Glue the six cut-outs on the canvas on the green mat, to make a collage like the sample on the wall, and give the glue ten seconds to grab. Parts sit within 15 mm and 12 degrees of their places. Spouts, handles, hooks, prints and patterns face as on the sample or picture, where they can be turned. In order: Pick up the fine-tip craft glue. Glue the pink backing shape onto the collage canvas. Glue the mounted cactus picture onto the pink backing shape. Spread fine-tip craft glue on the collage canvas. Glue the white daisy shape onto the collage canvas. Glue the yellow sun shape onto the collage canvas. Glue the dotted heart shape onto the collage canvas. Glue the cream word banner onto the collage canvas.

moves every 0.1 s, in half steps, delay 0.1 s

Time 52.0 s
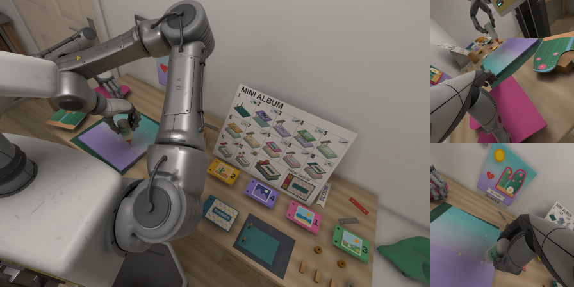C550 R433643381500600500570500571032t514524634i525573635m506572636r489567631e490555374 L386673459502600497427504568104t506533619i525365618m507363618r489363615e341620399

Rt498506499m500498499 Lt500502498
Rt498506499 Lt500502498
Rt498507499 Lt500501500i500501501m500502501r500502502
Rt498507498 Lt500499500i500505504m500505504r500506505
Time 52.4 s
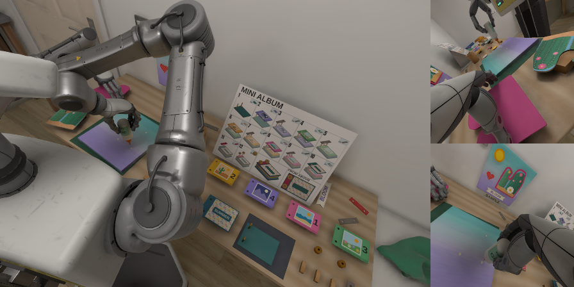C550 R433643381500600500570500571032t514524634i525573635m506572636r489567631e490555374 L387672459502600497427503568104t506533619i525364618m507364619r489363615e341620399

Rt498507498 Lt500499500i500505504m500505504r500506505
Rt498506498 Lt500500499i500505504m500505504r500506505
Rt498506499 Lt500501499i500504504m500505504r500506504
Rt498506499 Li500504504m500505504r500506504
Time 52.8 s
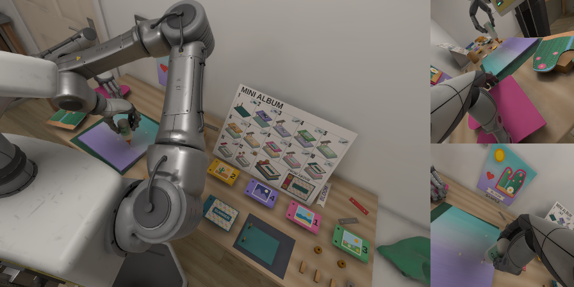C550 R433643381500600500570500571032t514524634i525573635m506572636r489567631e490555374 L386672459502600497427503568104t506532619i525370623m507370624r489371622e341620399

Rt498507499 Li500505504m500505504r500506504
Rt498507499 Li500507504m500505503r500505503
Rt498507499 Li500507504m500505503r500505503
Rt498506499 Li500502501m500505503r500505503
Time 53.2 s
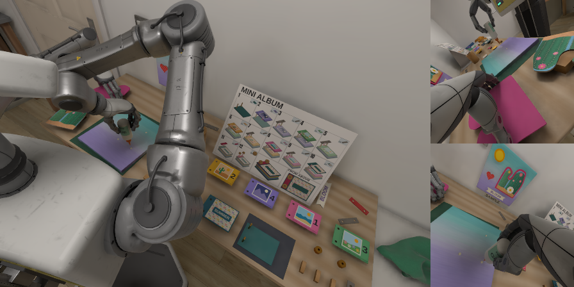C550 R433643381500600500570500571032t514524634i525573635m506572636r489567631e490555374 L387672459502600497427503568104t506533619i524376628m507376629r489378626e341620399

Rt498506499 Lm500504503r500504503
Rt498507499 Lm500504503r500505503
Rt498507499 Lr500500499
Rt498507499 Lt500497502i500503501m500500499r500502501
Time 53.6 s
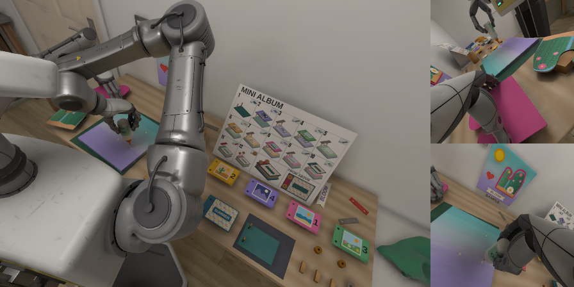C550 R433643381500600500570500571032t514524634i525573635m506572636r489567631e490555374 L387672459502600497427504568104t506534618i525377629m507381633r489382629e341620399

Rt498506498 Lt500495504i500504502m500500499r500502500
Rt498506498 Lt500495503r500501500
Rt498506499 Lt500494504i500504502m500502501r500502501
Rt498507499 Lt500495503r500501500
Rt498507499 Lt499495503
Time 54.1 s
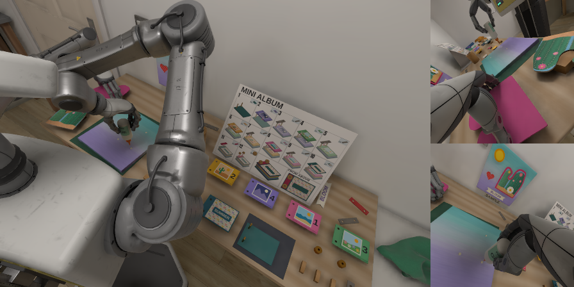C550 R433643381500600500570500571032t514524634i525573635m506572636r489567631e490555374 L387672459502600497427503568104t506532620i525378629m507381632r489382629e341620399

R503496497t498507499 L502498496t499495502m500502500r500502501
R518494490t498506499 L502494496t499495502r500501500
R536494481t498506499 L502488496
R562490469t498507499 L502482496t499496502r500502501
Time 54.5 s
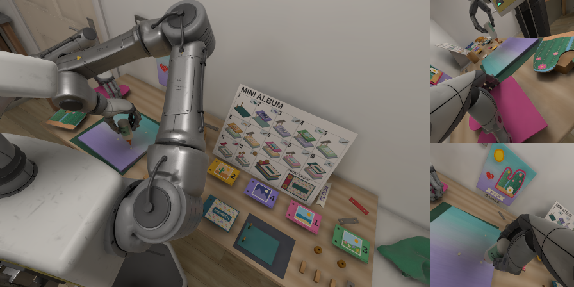C550 R435642380500600500570500571032t514524634i525573635m506572636r489567631e491554373 L387672459502600497427503568104t506532620i525378630m507382632r489382629e341620399

R584486461t498507499 L502478496t499498501i500504501r499500500
R595484457t498507499 L502476496t499498502
R592486457t498506498 L500476497t499498501r500501500
R573488465t498506498 L500482497t499504499i500496499m500499500r501500500
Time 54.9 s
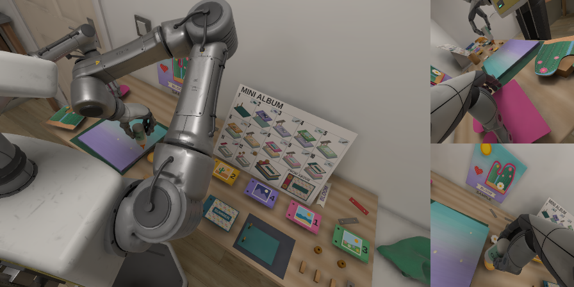C550 R450640373500600501570500571032t514524634i525573635m506572636r489567631e506551370 L387668459502600497427503568104t507528622i525383631m507383632r488383629e340618399

R548490476t498506499 Lt500501502i500499501m500503502r500504502
R524494488t498507499 Lt500499503i500501502m500503503
Rt498507499 Lt500496502i500505503m500504502r500504502
Rt498507499 Lt501496501i500506503m500505501r500503501
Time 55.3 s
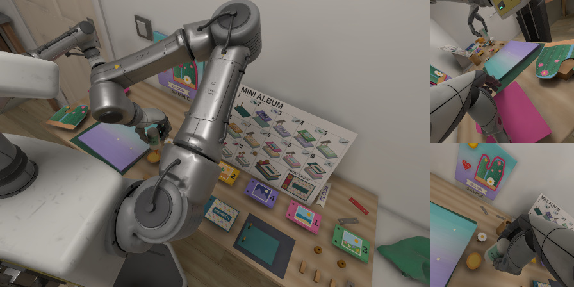C550 R462638368500600500570500571032t514524634i525573635m506572636r489567631e516549366 L387666459502600497427503568104t507528625i525381632m507385634r488386630e340617399

Rt498506499 Lt501495501i500507503m500505501r500504501
Rt498506499 Li500494496m500489494r500490495
Rt498507499 Lt500502500i500486492m500484492r500487493
Rt498507499 Lt499507498i500484490m500487492r500486492
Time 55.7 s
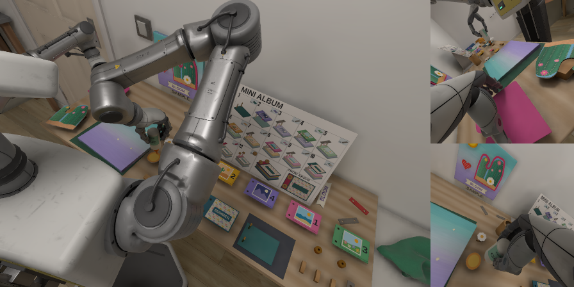C550 R462638369500600500570500571032t514524634i525573635m506572636r489567631e516549366 L387666459502600497427504568104t507522627i525387634m506387634r488387630e340617399

Rt498507499 Lt499509494i500486489m500488491r500489492
Rt498506498 Lt499508493i500490491m500489491r500488491
Rt498506498 Lr500491493
Rt498506499
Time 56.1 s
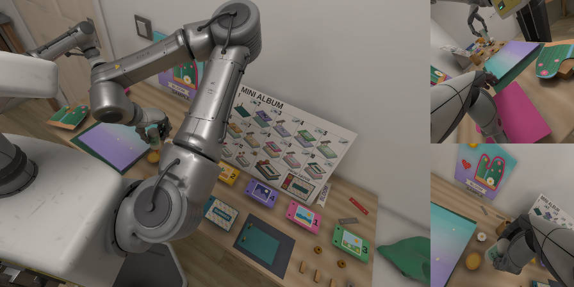C550 R462638369500600500570500571032t514524634i525573635m506572636r489567631e516549366 L387666459502600497427504568104t507528625i525367621m507368622r488369619e340617399

Rt498507499 Lt500500498
Rt498507499
Rt498507499
Rt498506499
Rt498506499
Rt498507499
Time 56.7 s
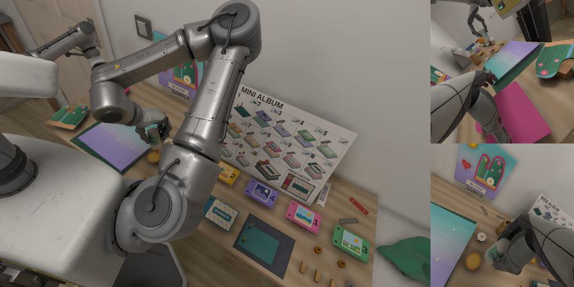C550 R462638369500600500570500571032t514524634i525573635m506572636r489567631e516549366 L387666459502600497427504568104t506534619i525365618m507364619r488364615e340617399

Rt498507499 Lt500501500i502501501m499501501r498501501
Rt498507499 Lt500499501
Rt498506498 Lt500499501i502501501m500501501r498501501
Rt498506498 Lt500498502i501501501m500501501r499501501
Rt498506499 Li500501501m500501501r499501501
Rt498507499 Li500501501m500501501
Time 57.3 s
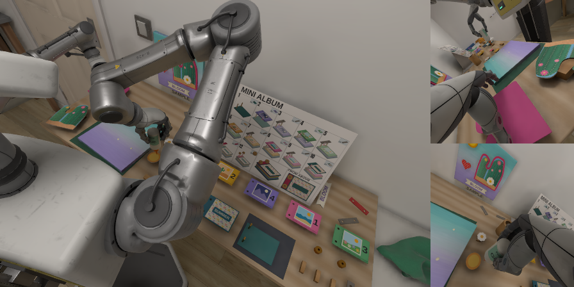C550 R462638369500600500570500571032t514524634i525573635m506572636r489567631e516549366 L387666459502600497427504568104t506532620i527366620m506365620r486365617e340617399

Rt498507499 Lt500498502i500501501m500501501r500501501
Rt498507499 Li500501501m500501501r500501501
Rt498506499 Li500501501m500501501r500501501
Rt497506499 Lt500498501i500501501m500501501r500501501
Rt498507499 Lt500498501m500501501r500501501
Rt498507499 Lt500499501i500501501m500501501r500501501
Rt498507499 Lm500501501r500501501
Rt497506498 L500496497501500502500i500501501m500501501r500501501
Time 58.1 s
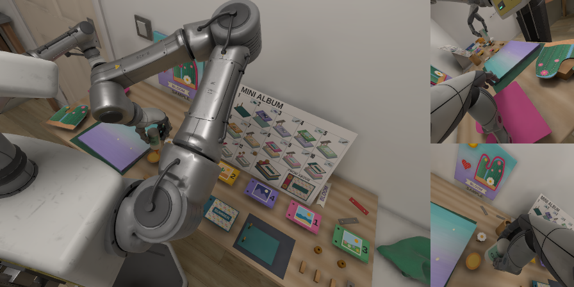C550 R462638369500600500570500571032t514524634i525573635m506572636r489567631e516549366 L387666459502600497427504568104t507529624i527368622m506368623r486368619e340617399

Rt497506498 L497498500505500506500m500501501r500501501
Rt497507498 L496502501509502508500t500500501i500501501m500501501r500501501
Rt497507499i499497499 L495514504509502508500m500501501r500501501
Rt497506499 L495526504505500506500t500498501i500501501m500501501r500501501
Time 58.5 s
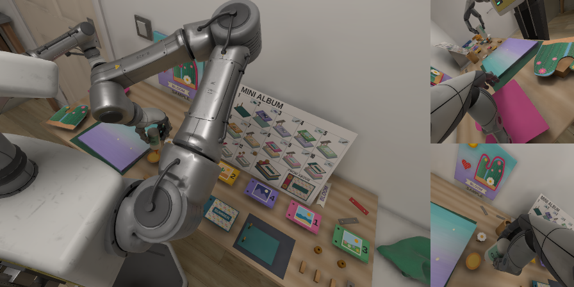C550 R462638369500600500570500571032t514524634i525573635m506572636r489567631e516549366 L386667460498600502427498568104t507528625i527369623m506369624r486369620e339617399

Rt497506499 L497528500503500503500t500496502m500501501r500501501
Rt497506499 L499520498t500497502i500501501m500501501r500501501
Rt497506499 L500508497t500499501m500501501r500501501
R502498496t497506499 Lt500498501i500501501m500501501r500501501
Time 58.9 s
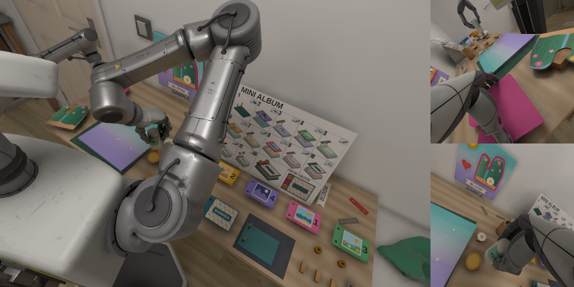C550 R462638369500600500570500571032t514524634i525573635m506572636r489567631e516549366 L385673461496600503427495568104t507525627i527370624m506370625r486370621e340619399

Rt497507499 Lt500497501m500501501r500501501
Rt497507499 Lt500496502m500501501r500501501
Rt497506499 Lt501494503m500501501
Rt497506499 Lt501494503i499501501m500501501r501501501
Rt497506499 Lm500501501
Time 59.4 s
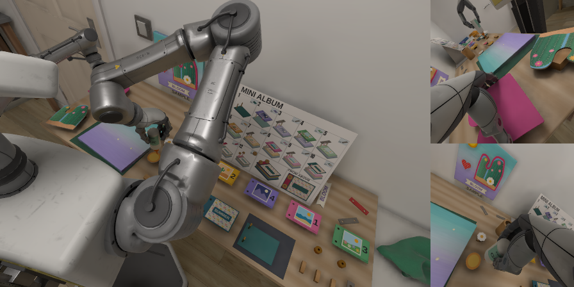C550 R462638368500600500570500571032t514524634i525573635m506572636r489567631e516549366 L385673461496600503427495568104t507523628i527370624m506372626r486371623e340619399

Rt497506499 Lt501494502i499501501m500501501r500501501
Rt497507498 Lm500501501r500501501
Rt497507498 Lt501494502m500501501
Rt497506499 Li500501501m500501501r500501501
Rt497506499
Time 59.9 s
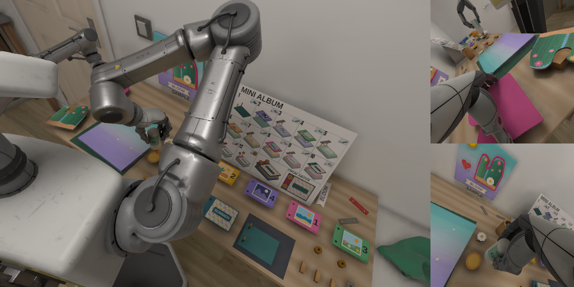C550 R462639368500600500570500571032t514525634i525573635m506572636r489567631e516549366 L385673461496600503427495568104t507520629i526368624m506373628r487372624e340619399

Rt497506499
Rt497506499
Rt497506499i500497500
Rt497506499
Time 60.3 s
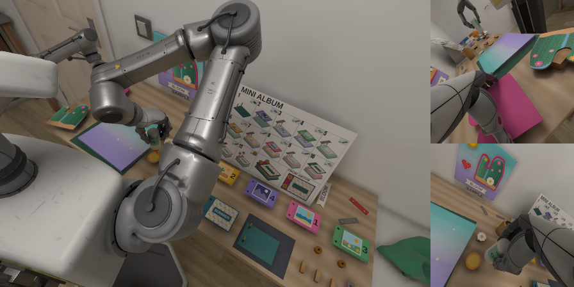C550 R462638368500600500570500571032t514524634i525573635m506572636r489567631e516549366 L385673461496600503427495568104t508520629i526368624m506373628r486372624e340619399

Rt497506499
Rt497506499 L502496496
Rt497506499 L500486497
Rt497506499 L500476497
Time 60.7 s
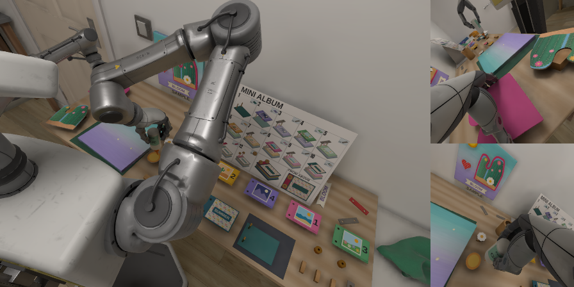C550 R462638368500600500570500571032t514524634i525573636m506572636r489567631e516549366 L385672461496600503427495568104t508520629i526368624m506373628r486372624e340619399

Rt497506499 L502466499
Rt497506499 L503466497
Rt497506499 L502478496
Rt497506499
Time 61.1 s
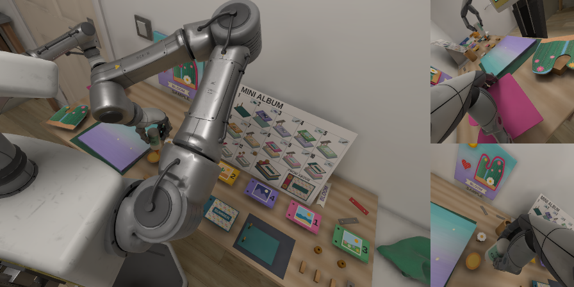C550 R462638368500600500570500571032t514524634i525573636m506572636r489567631e516549366 L385666461496600503427495568104t508520629i526368624m506373628r486372624e339617399

Rt497506499 L502496496
Rt497506498
Rt497506498 L503496495
Rt497506499 L508490485
Rt497506499i500496499 L518484469
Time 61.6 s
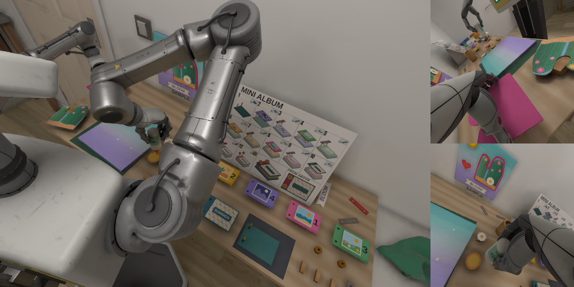C550 R462638369500600500570500571032t514524634i525573636m506572636r489567631e516549366 L385666461496600503427495568104t508520629i526368624m506373628r486372624e339617399

Rt497506499 L533484446503498497500
Rt497506499 L545488426503494495500
Rt497506499i499497499 L553494411502494493500e452518470
Rt497506499 L555496407502494493500
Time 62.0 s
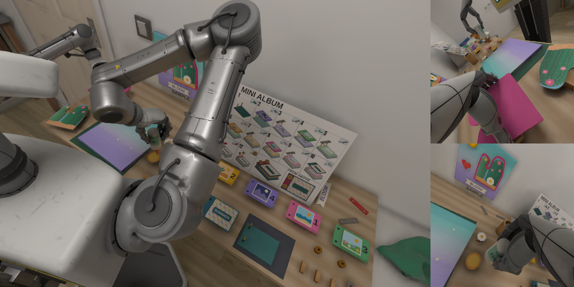C550 R462638368500600500570500571032t514524634i526573636m506572636r489567631e516549366 L393664449498600505425495566104t508520629i526368624m506373628r486372624e328620393

Rt497507499 L558498407502494493500
Rt497506498 L560498406502494493500
Rt497506498 L560498406502494493500
Rt497506499 L558498407502494493500
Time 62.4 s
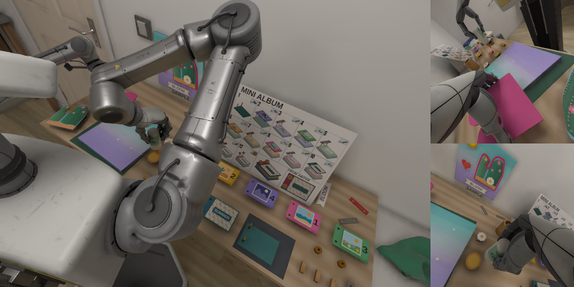C550 R462638368500600500570500571032t514524634i525573635m506572636r489567631e516549366 L404664432501600507423496564104t508520629i526368624m506373628r486372624e323623389

Rt497506499 L558498407502496493500
Rt497506499 L558498407502496493500
Rt497506499 L558500407502494493500
Rt497506499 L557502409502494493500
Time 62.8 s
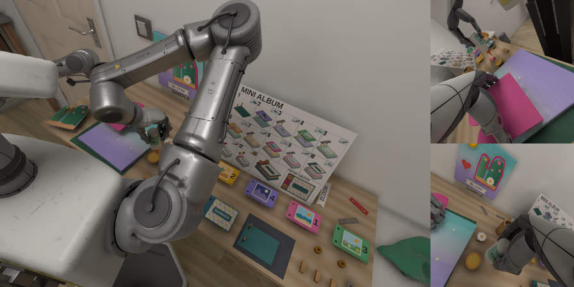C550 R462638368500600500570500571032t514524634i525573635m506572636r489567631e516549366 L417664410505599510420497560104t508520629i526368624m506373628r486372624e320628385

Rt497506499 L550506419502496493500
Rt497506499 L541514434502496493500
Rt497506499 L530524454
Rt497506499 L520530471
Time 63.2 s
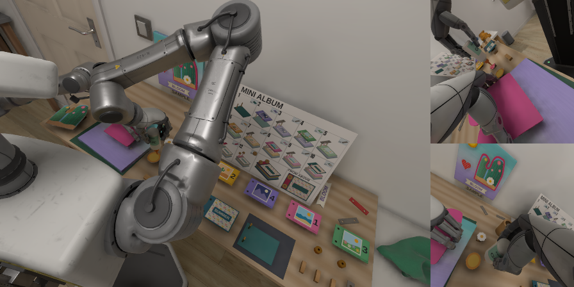C550 R462638368500600500570500571032t514524634i525573635m506572636r489567631e516549366 L426665396508599513418499557104t508520629i526368624m506373628r486372624e322633384

Rt497506499 L508526485
Rt497506499 L503518495
Rt497506498 L500508497
Rt497506498 L500502497
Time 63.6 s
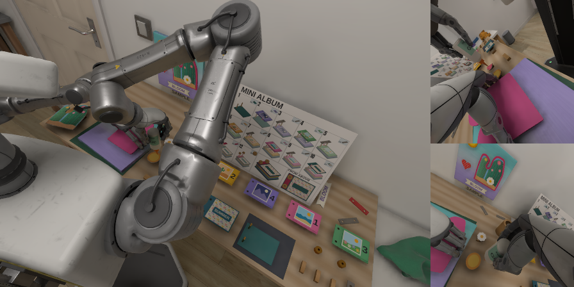C550 R462638369500600500570500571032t514524634i525573635m506572636r489567631e516549366 L429671393509599512418500557104t508520629i526368624m506373628r486372624e323638383

Rt497506499
Rt497506499
Rt497506499 Lt500497501i500501501m500501501r500501501
Rt497506499 Lt500499500i500501500m500500501r500501500
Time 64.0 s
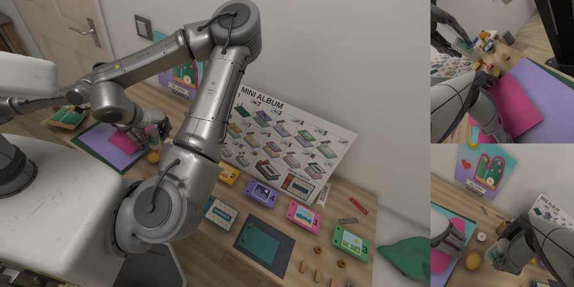C550 R462638368500600500570500571032t514524634i525573635m506572636r489567631e516549366 L429671393509599512418500557104t508520629i526368624m506373628r486372624e323638383

Rt497506499 Lt500501500i500500499m500500499r500500499
Rt497506499 Lt500501500i500499499m500499499r500499499
Rt497506499 Lt500501500i500498499m500498498r500498499
Rt497506499 Lt500502499i500498499r500498499
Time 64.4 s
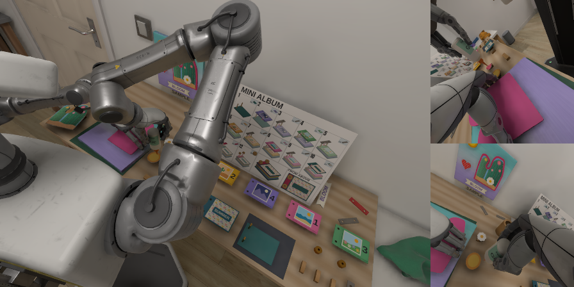C550 R462638368500600500570500571032t514524634i525573635m506572636r489567631e516549366 L429671393509599512418500557104t507521628i526367623m506372628r486372624e323638383

Rt497506499 Lt500505496i499497497m500495495r501496496
Rt497506499 Lt499511492i499495495m500495494r502496495
Rt497506499 Lt499514490i499494494m500495494r502492492
Rt497506499 Lt499513490i500493492m500495494r501490490
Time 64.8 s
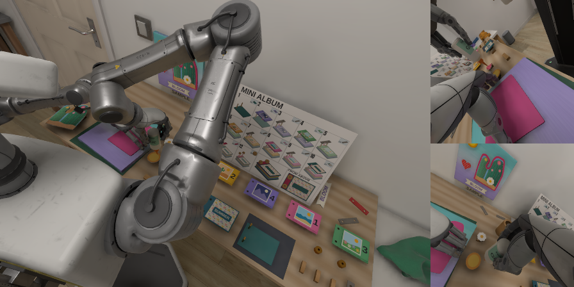C550 R462638368500600500570500571032t514524634i525573635m506572636r489567631e516549366 L429671393509599512418500557104t507525626i525363620m506367623r487368620e323638383

Rt497506499 Lt499508493i500495493m500491491r501493493
Rt497506499 Lt500504496i500498496r500494494
Rt497506499
Rt497506499 Lt500500499i500503502m500502501r500502502
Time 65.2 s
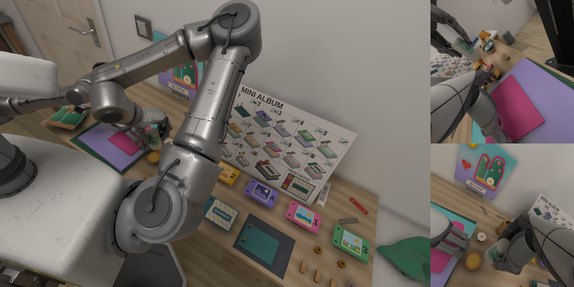C550 R462638368500600500570500571032t514524634i525573635m506572636r489567631e516549366 L429671393509599512418500557104t506538616i525357612m506358613r489358610e323638383

Rt497506498 L502486499t500497502i500506505m500505505r500506505
Rt497506498 L502470499t500496503r500506505
Rt497506499 L487456503t501494504i500504505m500505505r500506505
Rt497506499 L466452510498498501500i500504504m500505505r500505504
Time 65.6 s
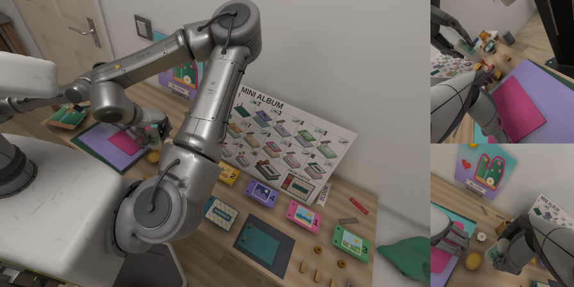C550 R462638368500600500570500571032t514524634i525573635m506572636r489567631e516549366 L429669393509599512418500557104t506537617i525362616m506362617r489362613e323636383

Rt497506499 L440462516497492503500t500496504i500505504r500503503
Rt497506499 L420478523495486504500t500497501i500502501m500501500
R495498509t497506499 L408488527494482502500t500500501m500501501
R486500524t497506499 L407494528494484502500i500500501
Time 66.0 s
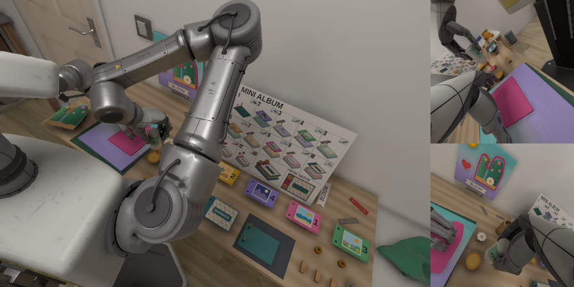C550 R462639368500600500570500571032t514524634i525573635m506572636r489567631e516549366 L417661396507599511415500552104t506531621i525367620m506366621r489367618e313628380

R474502547t497506499 L405498530494484505500i500501501
R465504568t497506499 L406500531494484505500t500500501
R459506581t497506499 L406500531494484505500
R454506585t497506499 L405498530495486504500
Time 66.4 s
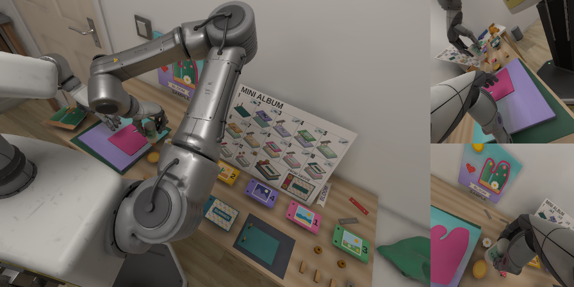C550 R456639378500600500571500571032t514524634i525573635m506572636r489567631e514551368 L396661403504600507409501542104t506532621i525367621m506367622r489367618e299619368

R455506584501498502500t497506499 L405498530495486504500
R459508579t497506499 L407498528495484504500
R469514562t497506499 L410498526494486505500
R479520544t497506499 L416498524494486505500
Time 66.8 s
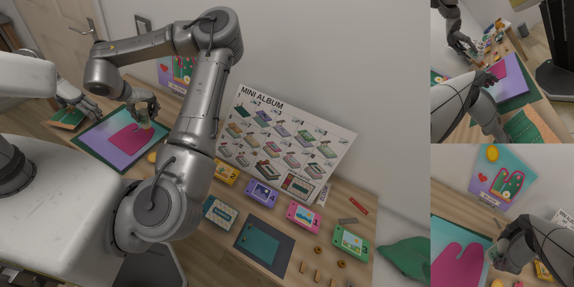C550 R446641398500600499570500571032t514524634i525573635m506572636r489567631e505557373 L373661410502600503405501530104t506531622i525367621m506367622r489367618e289608355

R488522523t497506499 L436498520495490504500
R495518507t497506499 L456498513497494503500
R500510497t497506499 L478498505500496503500
Rt497507498
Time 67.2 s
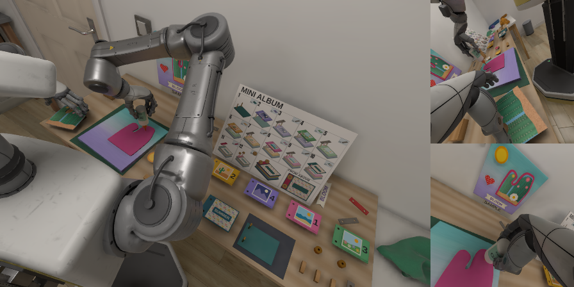C550 R443646403500600500570500571032t514524634i525573635m506572636r489567631e503560375 L360661414500600500403500523104t506531622i525367621m506367622r489367618e287605352

R503490497t497507498
R503482497t497506499
R500478497t497506499m500497499 L500498497
R500478497t497506499
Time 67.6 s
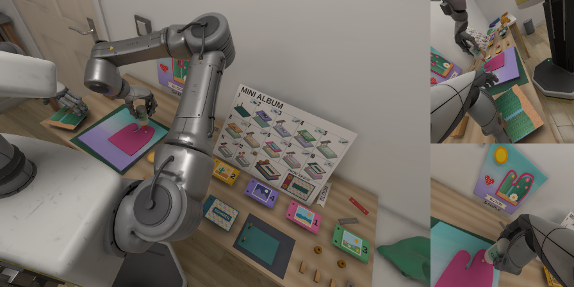C550 R443644403500600500570500571032t514525634i525573635m506572636r489567631e503559374 L360661414499600500403499523104t506531622i525367621m506367622r489367618e287605352

R500484497t497506499
Rt497506499
Rt497506499
Rt497507498m500498499
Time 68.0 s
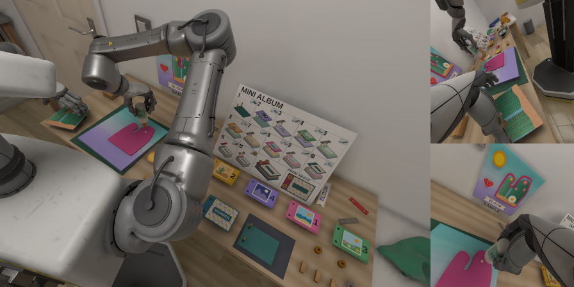C550 R443642403500600500570500571032t514524634i525573635m506572635r489567631e504558373 L360661414499600500403499523104t506531622i525367621m506367622r489367618e287605352

Rt497507498 Lt500499501m500502501r500501501
R491496492t497506498 L502510499t501495504i500504504m500505504r500505504
R474496485t497506499 L500524497499500498500t501494504
R451496476t497506499 L500536497t500496502i500503502m500501500e503518503
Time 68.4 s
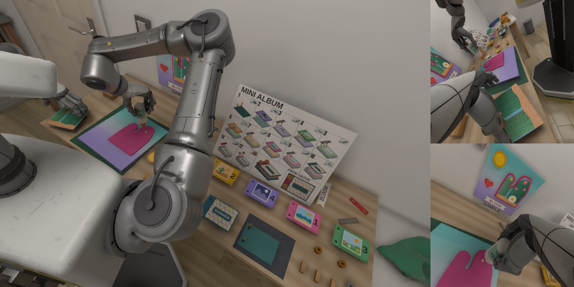C550 R442642402500600500570500571032t514524634i525573635m506572635r489567631e503558374 L360663414499600500403499523104t507528625i525369623m506370625r489370620e287605352

R431498467t497506499 L500538497t499498501m500501500
R420498460t497506499 L500532497t500504498i500501501
R421500459t497506499 L500522497t500500499i500501501
R436508467t497506499 L502510496t499501499
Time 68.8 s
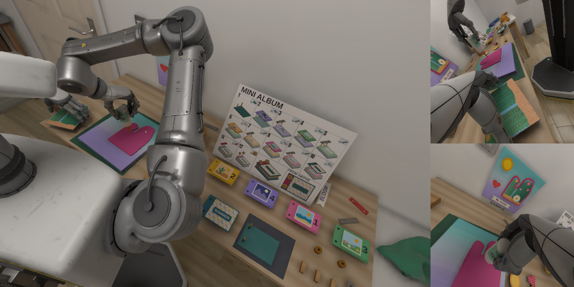C550 R427641395500600500570500571032t514524634i525573635m506572635r489567631e490558375 L359670414500600499403500523104t507527626i525372625m506372625r489372622e287609352

R458516478t497506499
R478518487t497506499 L503498497t500501499
R495516494t497506499
R500510497t497506499
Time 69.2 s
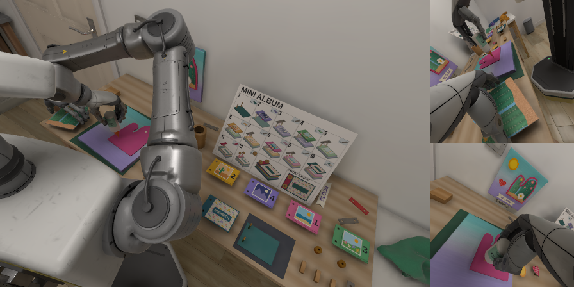C550 R418645391500600500570500571032t514524634i525573635m506572635r489567631e479561376 L360671414500600499403500523104t507525626i525372625m506372625r489372622e287610352

Rt497506499
R502490496500502500500t497506499
R503480497t497506499
R502476499t497506499
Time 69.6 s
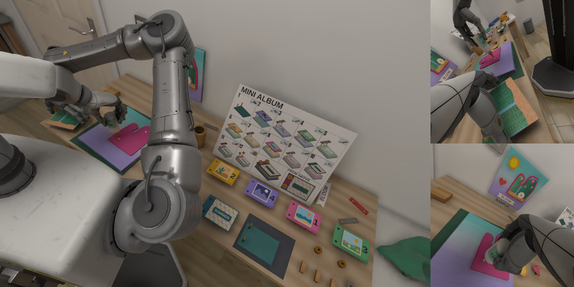C550 R418644391500600500571500571032t514524634i525573635m506572635r489567631e479561376 L359671414500600499403500523104t507524626i525372625m506372625r489372622e287610352

R502478499t497506499
R500484497t497506499
Rt497506499
R503498497t497506499
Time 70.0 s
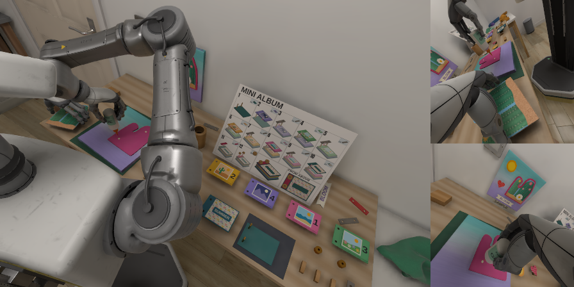C550 R418642391500600500571500571032t514524634i525573635m506572635r489567631e479559375 L359671414500600499403500523104t507524626i525372625m506372625r489372622e287610352

Rt497507499
Rt497507499
Rt497506498
R505498493t497506498 Lt500497501i500503502m501502502r500503502
R518496485t497506498 Lt501495502i500505504m501504504r500505504
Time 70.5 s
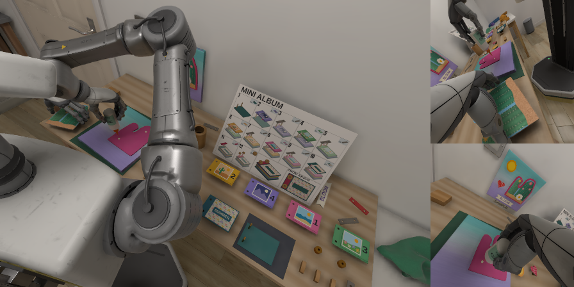C550 R419642391500600500571500571032t514524634i525573635m506572635r489567631e479559375 L360671414500600499403500523104t507523626i525372625m506372625r489372622e287610352

R538496474t497506499 Lm500505504
R556498461t497506499 Lt500497502i500505504m500506504r500505503
R562504456t497506499 Lt500498501i500506504m500506504r500506503
R552512462t497506499 Lt500499500i500507504m500506503r500505503
